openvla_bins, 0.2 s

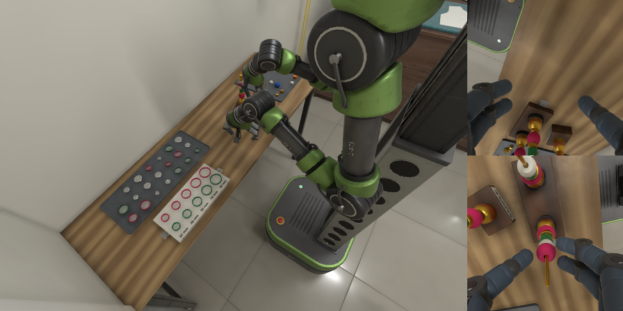R 82 -236 964, 8 57 82, 72 54 -44, 25, tips 0 -22 146, 12 20 147, -12 20 147. L 35 -84 896, 14 32 94, -97 -15 19, 71, tips 0 45 145, 12 -43 146, -12 -43 147. Base. Camera 1629, -8 -56 -82

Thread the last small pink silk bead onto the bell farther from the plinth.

127 121 118 128 128 128 50 128 128 128 128 128 128 128 128 128 128 128 128 128 128 128 145 128 128 128 128 128 128 128 128 128 128 128 128
